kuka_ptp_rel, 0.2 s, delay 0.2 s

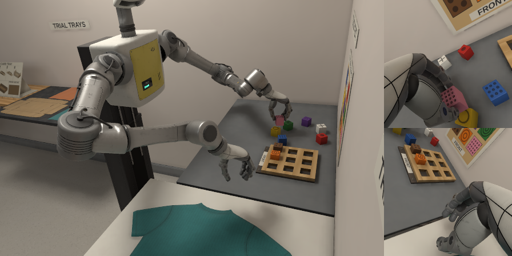R joints 48 74 -68 121 57 -40 28, 584 -266 912, -2 0 -100, 76 64 -2, 38, tips 14 24 134, 25 78 136, 7 78 136, -11 79 131. L joints 32 43 -45 111 16 -88 75, 648 258 883, 2 1 -100, -94 -34 -3, 31, tips 15 -26 134, 26 -73 135, 7 -74 135, -11 -68 131. Torso joints 757. Base. Camera 831 -1017 1528, -41 78 -47, 91 41 -11

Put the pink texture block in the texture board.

L: PTP_REL {A1 2.12, A2 -3.54, A3 -2.08, A4 -1.39, A5 -0.78, A6 -0.82, A7 -0.33}
L: GRIP(16.1)
L: SET_thumb({thumb_x 0.0, thumb_y 1.2, thumb_z 0.5})
